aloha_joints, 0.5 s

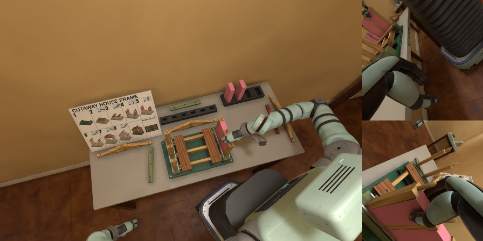R joints 42 52 -53 132 68 -74 25, 362 -76 210, 22 -5 -97, 31 95 2, 20, tips 14 24 105, 18 57 106, 3 56 106. L joints 12 50 10 54 124 -127 -75, 319 534 64, 0 0 -100, 3 100 0, 31, tips 13 -17 105, 18 -61 106, 4 -61 105. Torso joints 323. Base. Camera 208 296 1175, 35 -23 -91, -58 -81 -2
[0.212, 0.881, 0.176, 0.945, 2.163, -2.215, -1.313, 0.39, 0.013, -0.017, 0.105, 0.018, -0.061, 0.106, 0.004, -0.061, 0.105, 0.732, 0.899, -0.917, 2.298, 1.190, -1.299, 0.443, 0.25, 0.014, 0.024, 0.105, 0.018, 0.057, 0.106, 0.003, 0.056, 0.106, 0.323, 0.000, 0.000, 0.000]

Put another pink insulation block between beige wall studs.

[0.212, 0.881, 0.176, 0.944, 2.163, -2.214, -1.313, 0.39, 0.013, -0.017, 0.105, 0.019, -0.062, 0.106, 0.004, -0.061, 0.105, 0.731, 0.899, -0.918, 2.300, 1.187, -1.299, 0.444, 0.29, 0.014, 0.023, 0.105, 0.018, 0.058, 0.106, 0.003, 0.058, 0.106, 0.323, 0.000, 0.000, 0.000]
